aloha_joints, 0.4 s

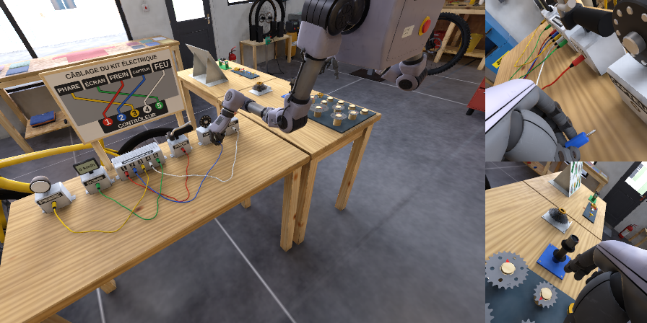R joints -12 26 133 18 -82 18, 400 -330 214, 0 2 -100, 100 0 0, 96, tips 15 -12 123, 26 106 124, 5 106 125, -16 106 122, -40 102 103. L joints 9 2 79 -35 -89 91, 447 390 58, 0 0 -100, 1 -100 0, 7, tips 15 -36 124, 21 -58 125, 5 -57 125, -12 -43 56, -28 -40 51. Torso joints 619. Base. Camera -397 788 672, 66 -41 -63, -58 -81 -7
[0.160, 0.031, 1.379, -0.612, -1.549, 1.596, 0.07, 0.015, -0.036, 0.124, 0.021, -0.058, 0.125, 0.005, -0.057, 0.125, -0.012, -0.043, 0.056, -0.028, -0.040, 0.051, -0.209, 0.450, 2.330, 0.309, -1.427, 0.321, 1.00, 0.015, -0.012, 0.123, 0.026, 0.106, 0.124, 0.005, 0.106, 0.125, -0.016, 0.106, 0.122, -0.040, 0.102, 0.103, 0.619, 0.000, 0.000, 0.000]

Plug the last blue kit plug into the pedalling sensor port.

[0.304, 0.032, 1.151, -0.615, -1.479, 1.643, 0.00, 0.017, -0.046, 0.120, 0.021, -0.053, 0.124, 0.005, -0.051, 0.122, -0.012, -0.043, 0.056, -0.027, -0.040, 0.051, -0.210, 0.452, 2.330, 0.311, -1.427, 0.322, 1.00, 0.015, -0.012, 0.123, 0.026, 0.105, 0.124, 0.005, 0.106, 0.125, -0.016, 0.106, 0.122, -0.040, 0.102, 0.103, 0.619, 0.000, 0.000, 0.000]
